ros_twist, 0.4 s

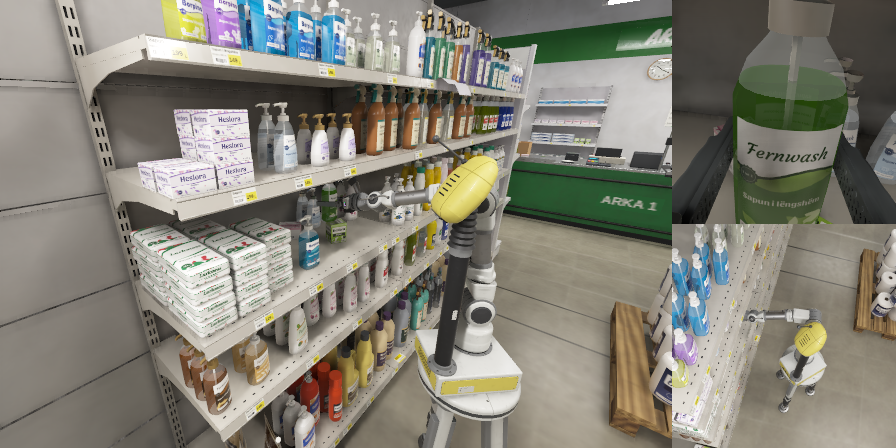R 402 482 1195, 65 74 -17, 75 -66 0, 67. Camera -799 538 1553, 93 -8 -36, -8 -100 0

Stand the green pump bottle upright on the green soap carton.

twist: {linear: {x: 0.022, y: -0.053, z: -0.033}, angular: {x: 0.00, y: -0.01, z: -0.06}}
gripper: {position: 0.057}
